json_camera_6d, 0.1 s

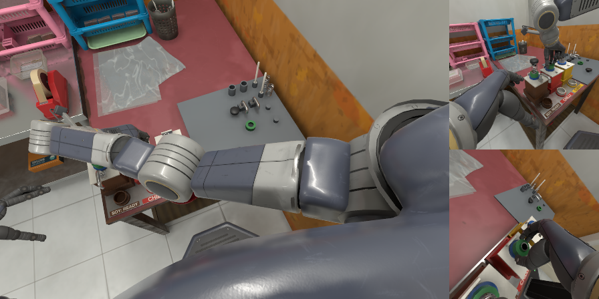R -283 -7 681, 1 44 90, 80 -54 25, 37, tips 15 20 124, 24 71 126, 6 72 125, -10 43 56, -22 41 51. L -463 163 555, 55 11 83, 8 98 -18, 96, tips 15 12 123, 21 -106 124, 4 -106 125, -13 -107 122, -28 -104 102. Base. Head -22 64. Camera 764, 0 -44 -90
{"right": {"position": [-0.283, -0.007, 0.681], "rotation": [-0.596, -0.720, 0.355, 0.803, -0.539, 0.253], "gripper": 0.037, "thumb": [0.015, 0.020, 0.124], "index": [0.024, 0.071, 0.126], "middle": [0.006, 0.072, 0.125], "ring": [-0.010, 0.043, 0.056], "little": [-0.022, 0.041, 0.051]}, "left": {"position": [-0.463, 0.163, 0.555], "rotation": [0.830, -0.164, -0.533, 0.076, 0.980, -0.184], "gripper": 0.096, "thumb": [0.015, 0.012, 0.123], "index": [0.021, -0.106, 0.124], "middle": [0.004, -0.106, 0.125], "ring": [-0.013, -0.107, 0.122], "little": [-0.028, -0.104, 0.102]}, "base": [0.000, 0.000, 0.000], "head": [-0.377, 1.118]}

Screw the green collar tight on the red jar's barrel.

{"right": {"position": [-0.282, -0.006, 0.681], "rotation": [-0.706, -0.635, 0.315, 0.708, -0.639, 0.300], "gripper": 0.042, "thumb": [0.015, 0.016, 0.124], "index": [0.024, 0.075, 0.126], "middle": [0.006, 0.076, 0.125], "ring": [-0.010, 0.043, 0.056], "little": [-0.021, 0.041, 0.051]}, "left": {"position": [-0.463, 0.163, 0.555], "rotation": [0.831, -0.164, -0.532, 0.075, 0.980, -0.184], "gripper": 0.096, "thumb": [0.015, 0.012, 0.123], "index": [0.021, -0.106, 0.124], "middle": [0.004, -0.106, 0.125], "ring": [-0.013, -0.107, 0.122], "little": [-0.028, -0.104, 0.102]}, "base": [0.000, 0.000, 0.000], "head": [-0.377, 1.118]}
